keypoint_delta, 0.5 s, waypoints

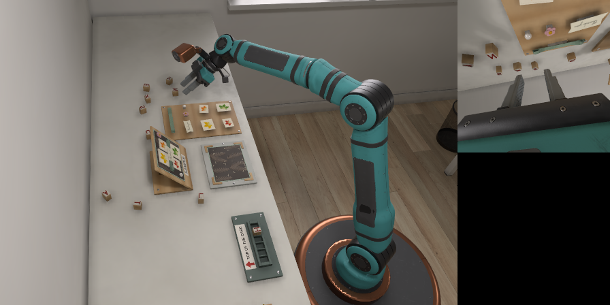R -89 976 1178, -69 70 -18, 25 0 -97, 38. Base. Camera 1907, 6 75 66, 100 -8 0

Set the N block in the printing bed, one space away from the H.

R462525584499498499499499499 B500500500
